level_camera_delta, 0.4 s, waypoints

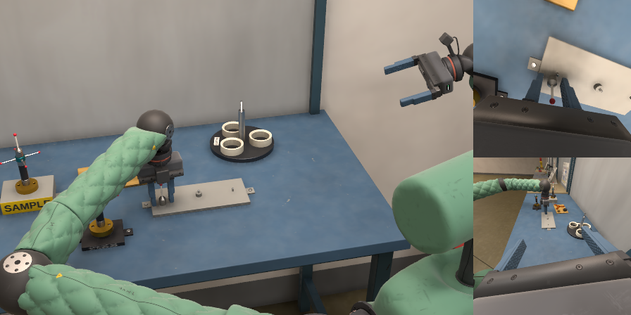R 385 721 1438, -96 28 -9, -16 -26 95, 110. L -202 976 1325, 0 100 1, 95 -1 32, 34. Camera 1863, -1 54 84, 100 1 0

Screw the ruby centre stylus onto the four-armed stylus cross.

R500500500499499500500 L500500500499499500466
